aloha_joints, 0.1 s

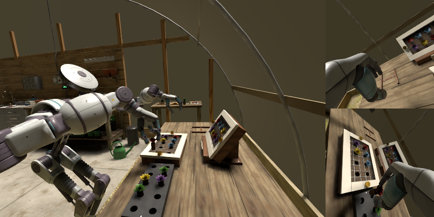R joints 124 61 -73 119 72 -73 9, 727 -231 162, 22 -24 -94, 73 69 -1, 24, tips 21 28 153, 22 89 154, 9 55 86. L joints 111 66 -58 121 45 -80 60, 774 332 197, 34 6 -94, -93 -16 -34, 50, tips 21 -23 154, 33 -93 154, 9 -93 154. Torso joints 292. Base. Camera 950 -925 445, -22 96 -18, 98 21 -6
[1.939, 1.158, -1.018, 2.113, 0.784, -1.392, 1.043, 0.42, 0.021, -0.023, 0.154, 0.033, -0.093, 0.154, 0.009, -0.093, 0.154, 2.171, 1.073, -1.267, 2.079, 1.259, -1.266, 0.162, 0.20, 0.021, 0.028, 0.153, 0.022, 0.089, 0.154, 0.009, 0.055, 0.086, 0.292, 0.000, 0.000, 0.000]

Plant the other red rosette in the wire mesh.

[1.938, 1.159, -1.018, 2.113, 0.784, -1.390, 1.043, 0.42, 0.021, -0.023, 0.154, 0.033, -0.093, 0.154, 0.009, -0.094, 0.154, 2.168, 0.967, -1.267, 2.094, 1.195, -1.318, 0.282, 0.17, 0.021, 0.030, 0.152, 0.022, 0.087, 0.154, 0.009, 0.055, 0.086, 0.292, 0.000, 0.000, 0.000]
